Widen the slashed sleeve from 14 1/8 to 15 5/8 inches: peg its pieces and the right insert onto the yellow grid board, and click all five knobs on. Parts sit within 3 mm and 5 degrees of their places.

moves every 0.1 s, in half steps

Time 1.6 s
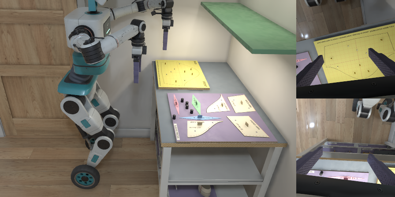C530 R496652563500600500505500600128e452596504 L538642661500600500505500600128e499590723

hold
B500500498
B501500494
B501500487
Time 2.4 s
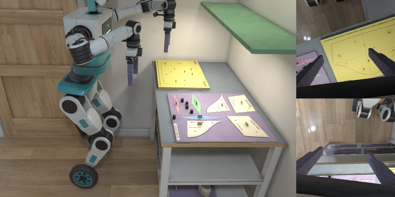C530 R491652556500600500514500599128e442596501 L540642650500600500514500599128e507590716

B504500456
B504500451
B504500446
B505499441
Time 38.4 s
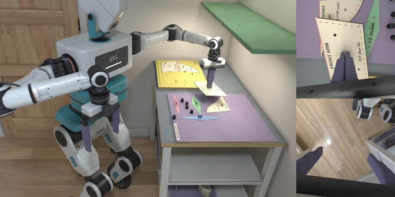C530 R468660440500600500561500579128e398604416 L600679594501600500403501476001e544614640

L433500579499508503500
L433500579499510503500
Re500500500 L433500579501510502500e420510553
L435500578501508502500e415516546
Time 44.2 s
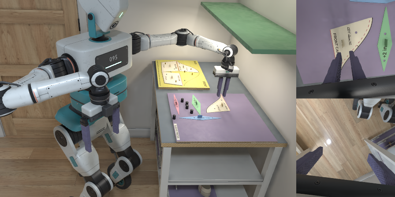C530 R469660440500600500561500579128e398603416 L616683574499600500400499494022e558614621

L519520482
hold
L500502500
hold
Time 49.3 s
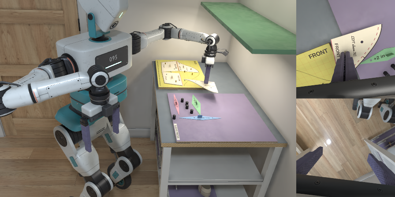C530 R468660440500600500561500579128e398603416 L600679606500600500480500402001e537614647

L483500538501464502500e473506521
L483500538501464502500e474508518
L483500538500464500500e472506519
Re502500499 L481498539500464500500e470504520
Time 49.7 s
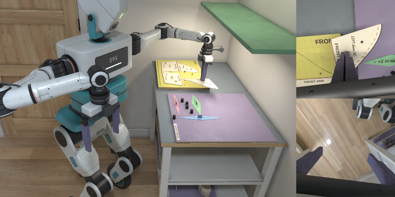C530 R468660440500600500561500579128e398604416 L596679615500600500508500400001e531615651

L481500539500462500500
L483500538500462500500
L483502538501464502500
L483500538500464500500
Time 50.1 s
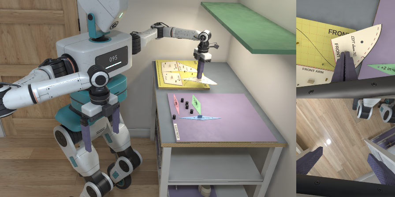C530 R468660440500600500561500579128e398604416 L592679624500600500539500408001e524615655

L482500541500462500500
L481498539500464500500
L483500538500464500500e476508510
L483500538500464500500
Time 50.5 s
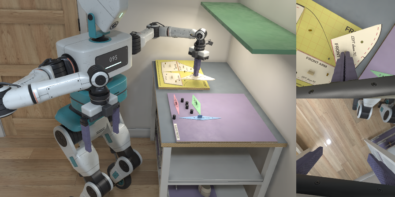C530 R468660440500600500561500579128e398604416 L588679633500600500564500423001e518616658

L483502538500462500500
L481502539501462502500
L481502539501464502500
L483504538500464500500
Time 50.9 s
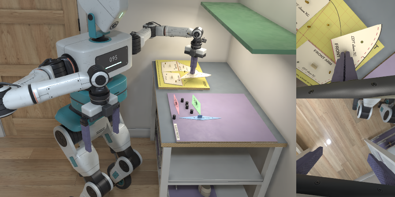C530 R468660440500600500561500579128e398604416 L584680641500600500583500444001e512616660

L483506538500464500500e476506507
L483508538500462500500e472506507
L483508538500462500500e474506506
L483510538500464500500e475506505
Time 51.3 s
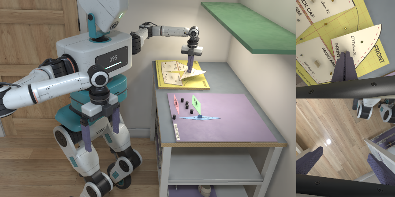C530 R468660440500600500561500579128e398604416 L580681650500600500595500470001e507617662

L484514535500464500500
L484518533502464499500
L487520529503466501500
L491520520501474502500
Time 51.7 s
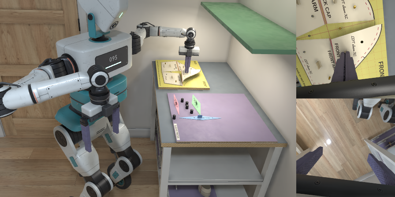C530 R468660440500600500561500579128e398604416 L577685657500600500600500496001e502618663

L496516509500484500500
L498508504500492500500
hold
hold
L502500499
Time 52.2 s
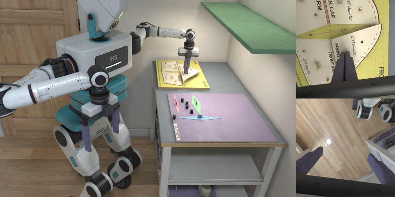C530 R468660440500600500561500579128e398604416 L576687657500600500600500502001e502618663

L502502499
L502510499
L502516499
L501520497
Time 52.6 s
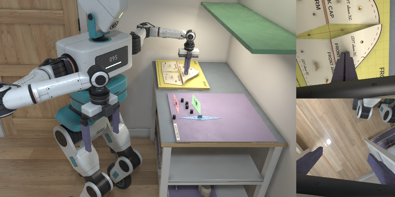C530 R468660440500600500561500579128e398604416 L577689657500600500600500501001e502618663

L501520497e502512499
L502514499499500498500e500508500
L500510500e500504500
hold
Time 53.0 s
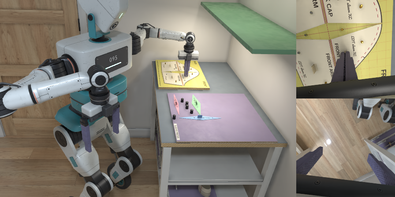C530 R468660440500600500561500579128e398604416 L577692657500600500600500502001e502619663

hold
hold
hold
L500504500500500500521
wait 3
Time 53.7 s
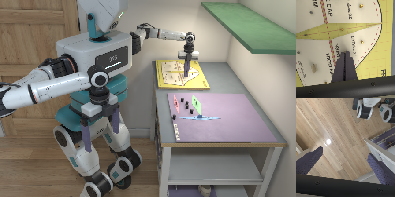C530 R468660440500600500561500579128e398604416 L577692657500600500600500502001e502619663

hold
hold
L500494500
L500476500
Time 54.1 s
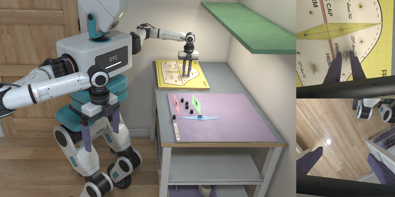C530 R468660440500600500561500579128e398604416 L577692657500600500600500502022e502619663

L499460498500504500500
L499462491500516500500
L501472486501528502500
L501480478501534502500
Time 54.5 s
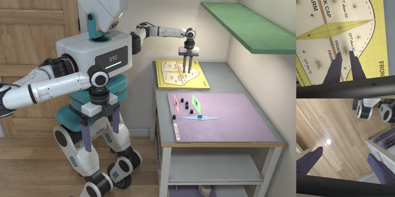C530 R468660440500600500561500579128e398604416 L577685655500600500600500490022e502618663

L501482471500538500500e506504499
L502486468500538500500
L502488468500538500500
L501492467500538500500
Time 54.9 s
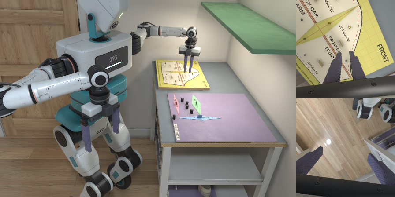C530 R468660440500600500561500579128e398604416 L577681649500600500593500462022e504618662

L501494467500538500500
L500494465500538500500
L500494465500536500500
L501494467498536501500e512504497
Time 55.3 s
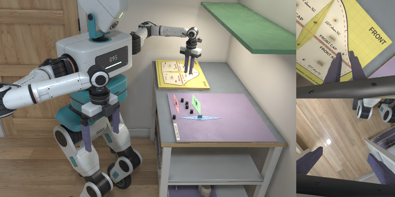C530 R468660440500600500561500579128e398604416 L577680642500600501580500440022e505616662

L501496467498538501500e514504496
L501498467500538500500e514500496
L501498467500538500500e514498496
L500500465500538500500e514500496
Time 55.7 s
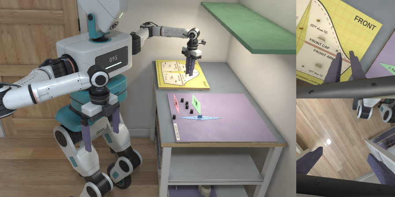C530 R468660440500600500561500579128e398604416 L578679634500600500556500417022e508617661

L500500465500536500500e514500496
Re498492501 L501500467500536500500e513500495
L501498467498538501500e516498495
L502500464498538501500e516498495
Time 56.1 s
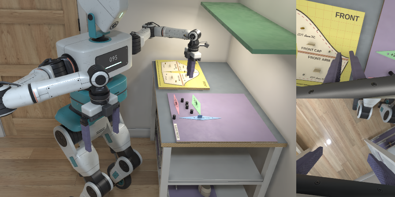C530 R468659440500600500561500579128e398603416 L578679627500600501534501406022e512616660

L503500466500536500500e518500494
L503500466499536498500e518498494
L500500465499538498500e515498494
L499500468500538500500e518498494
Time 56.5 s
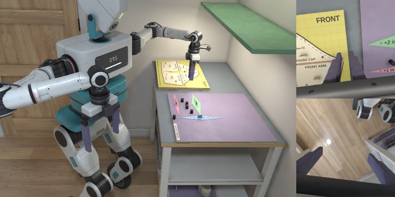C530 R468660440500600500561500579128e398604416 L578679618500600500502500400022e515616659

L501500467500538500500e520500490
L501500467500538500500
L502500464500538500500
L500502465500536500500
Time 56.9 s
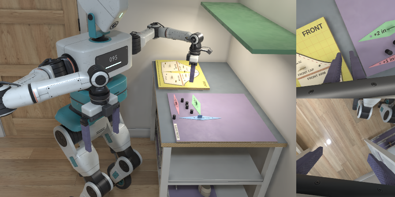C530 R468660440500600500561500579128e398603416 L579679611500600500473501404022e520616657

L501500467498536501500
L501500467498538501500
L501500467500538500500
L500500465500536500500
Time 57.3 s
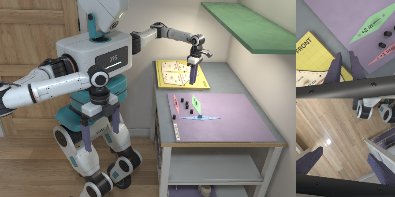C530 R468660440500600500561500579128e398603416 L579679603500600500447500415022e524615655

L502500464500536500500
L503500466500538500500
L501498467500538500500
L500498465500538500500
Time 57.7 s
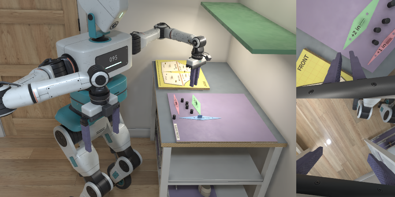C530 R468660440500600500561500579128e398603416 L579679596500600500425500434022e530615652

L500500465500538500500
L500502465498536501500
L501500467498536501500
L501500467500538500500
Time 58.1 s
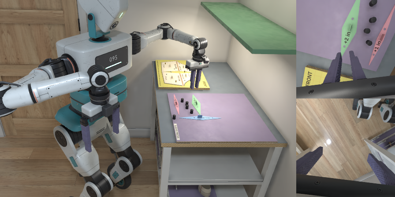C530 R468660440500600500561500579128e398603416 L579679588500600500409500458022e535614648

L501500467500538500500
L501500467500538500500
L501500467500536500500
L503500466499536498500
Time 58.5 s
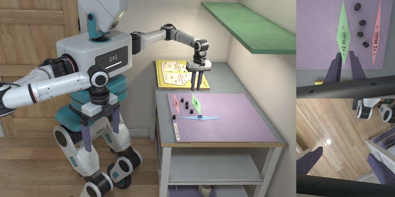C530 R468660440500600500561500579128e398603416 L580679582500600500401500483022e540614644

L503500466499538498500
L500500465500538500500
L500500465501538502500
L501500467500538500500
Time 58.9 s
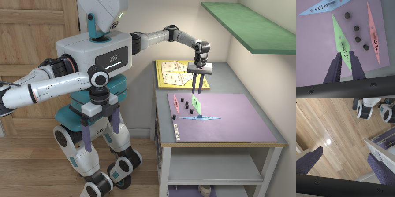C530 R468660440500600500561500579128e398603416 L580679574500600500401500512022e545614639

L501500467498536501500
Re500502500 L501500467498536501500e519492477
L500500465500538500500
L502500464499538498500
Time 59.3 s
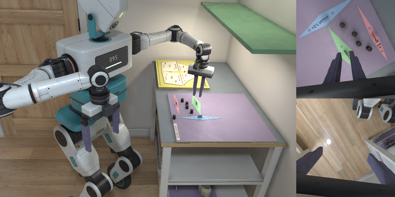C530 R468660440500600500561500579128e398604416 L580679565500600500410500543022e550613634

L501502467500536500500
L501502467500536500500
L500502465500538500500
L503502466500538500500
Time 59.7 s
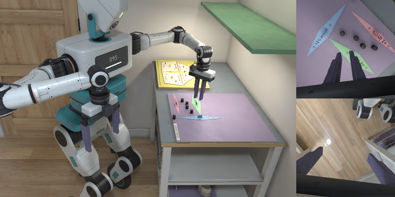C530 R468660440500600500561500579128e398604416 L580680558500600500426500567022e554613628

L503502466500538500500
L501504467499538498500
L501506467499536498500
L501506467500536500500
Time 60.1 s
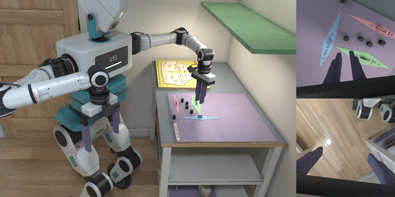C530 R468660440500600500561500579128e398604416 L581680550500600500448500585022e557613622

L501506467500538500500
L499508468500538500500e511496472
L499510468500536500500e511494472
L500514469498536501500
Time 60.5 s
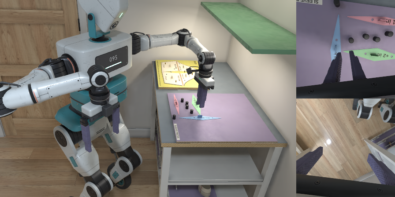C530 R468660440500600500561500579128e398604416 L581682543500600500474500597022e560613615

L501516474500534500500
L501514483500526500500
L501512490500518500500
hold
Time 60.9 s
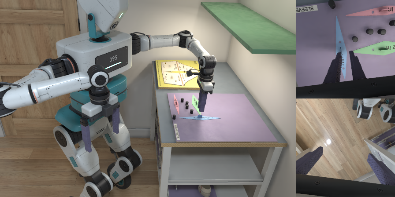C530 R468660440500600500561500579128e398604416 L581685539500600500495500600022e562614611

L500502500
hold
L500500500
L501502497500502500500
L499516487
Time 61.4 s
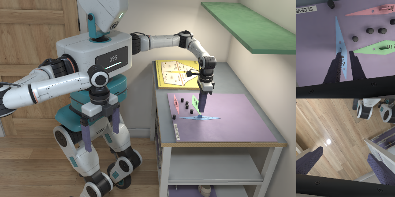C530 R468660440500600500561500579128e398604416 L581686539500600500496500600022e562614611

L497530479500502500500
L497536483
L499534494
L500524500
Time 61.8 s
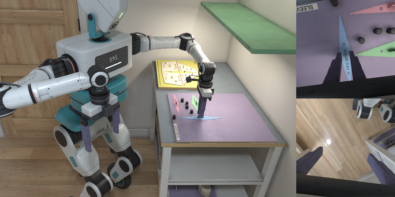C530 R468660440500600500561500579128e398604416 L581693535500600501497499600022e563616608

L500512500
L500504500
hold
hold
L500500500500500500478
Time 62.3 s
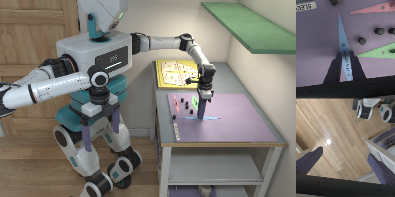C530 R468660440500600500561500579128e398604416 L581695535500600500497500600022e563617608

hold
hold
hold
hold
hold
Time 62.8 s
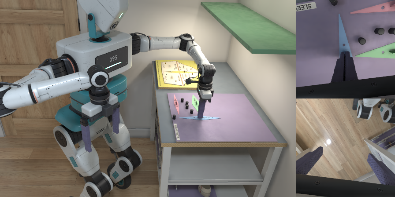C530 R468660440500600500561500579128e398604416 L581695535500600500497500600001e563617608

L500488500
L500466500
L500452500
L500454500
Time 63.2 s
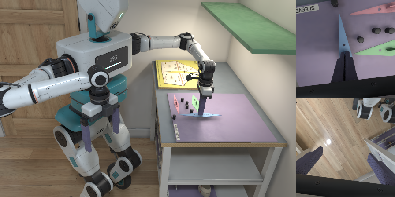C530 R468660440500600500561500579128e398604416 L581690535500600500497500600001e563615608

L500468500
L500486500
L500496500
hold
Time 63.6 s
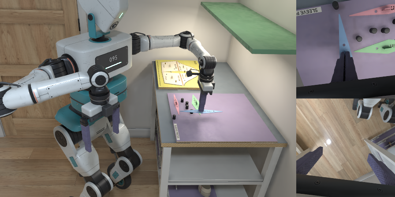C530 R468660440500600500561500579128e398604416 L581684535500600500497500600001e563614608

hold
L499492510500492500500
L499484522500482500500
L499484538500474500500
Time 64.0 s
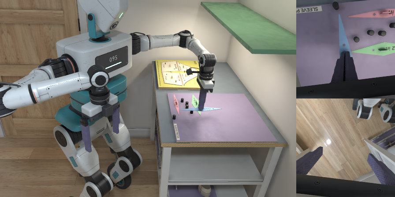C530 R468660440500600500561500579128e398604416 L581682539500600500488500599001e562613610

L496486549500468500500
L494490557500464500500
L494492560500462500500
L496494560500462500500
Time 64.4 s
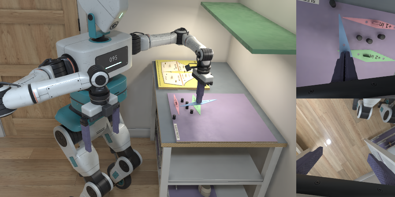C530 R468660440500600500561500579128e398604416 L579680551500600500461500592001e557613622

L496496560500462500500
L495498559501464502500
L495500559501464502500
L495500559500462500500
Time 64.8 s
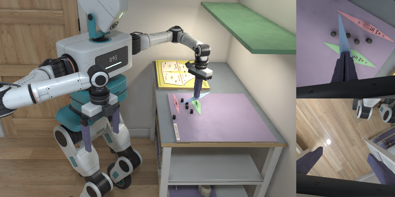C530 R468660440500600500561500579128e398604416 L578679564500600500437500577001e551613633

L495500559500462500500
L495500559501464502500
L495500559501464502500
L496500560502462499500
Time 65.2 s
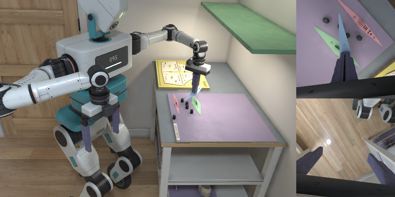C530 R468660440500600500561500579128e398604416 L578679576500600500420500559001e542614642

L496500560502462499500
L495500559500464500500
L495500559500464500500
L495500559501464502500
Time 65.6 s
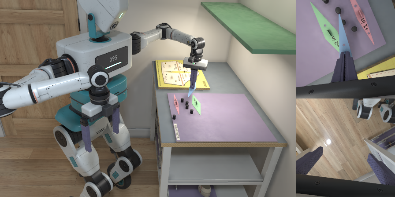C530 R468660440500600500561500579128e398604416 L576679591500600500405500531001e532614650

Re500498500 L495500559501464502500e458510527
L495500559500462500500
L495500559500462500500
L496500560502464499500
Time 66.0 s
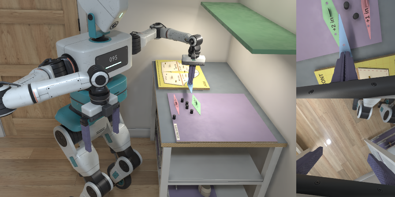C530 R468660440500600500561500579128e398603416 L575679604500600500400500503001e523616656

L496500560502464499500
L495500559500462500500
L495500559500462500500
L495500559500464500500
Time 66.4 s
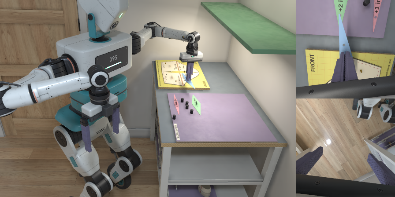C530 R468660440500600500561500579128e398603416 L574679617500600500403500474001e514616660

L495500559501464502500e467508511
L495500559501464502500
L496500560502462499500
L496500560502462499500
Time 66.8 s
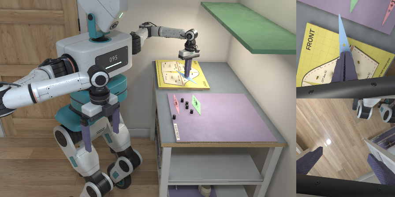C530 R468660440500600500561500579128e398604416 L573679628500600500413500451001e506617662

L495500559502464499500
L495500559500464500500
L495500559500462500500e479506503
L495500559500462500500e479506503
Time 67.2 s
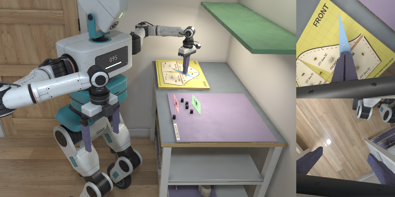C530 R468660440500600500561500579128e398604416 L572679642500600500430500428001e500617663

L497502558502464499500e485502502
L496502560502464499500e485500502
L495502559500464500500e487504501
L495504559500462500500
